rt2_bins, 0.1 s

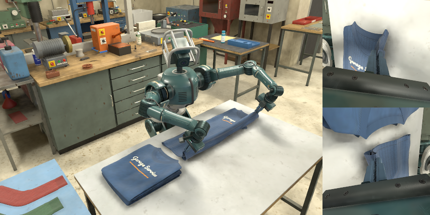R 445 -311 879, -49 0 -87, -87 0 49, 3. L 443 318 877, -50 0 -87, 87 0 -50, 4. Base. Camera 1242 -1051 1724, -71 52 -48, 61 79 -4

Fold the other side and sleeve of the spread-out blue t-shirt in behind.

0 135 128 122 127 131 128 255 134 128 122 128 130 128 255 128 128 128
